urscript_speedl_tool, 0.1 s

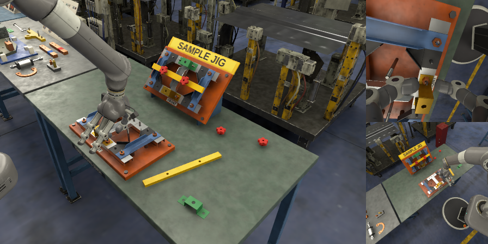R -257 701 854, -17 99 -2, -58 -11 -81, 24, tips 0 -25 158, 30 125 157, 0 22 160, -30 124 157. Base. Camera 812, 1 60 80, 100 -1 0

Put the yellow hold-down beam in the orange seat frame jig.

speedl(in_tool([0.253, -0.050, -0.022, -0.13, 0.24, -1.03]), a=5)
rq_move(187)
set_thumb([0.000, -0.025, 0.005])
set_index([0.000, 0.000, 0.000])
set_middle([0.000, 0.025, 0.000])
set_ring([0.000, 0.000, 0.000])
set_base([0.000, 0.000, 0.00])
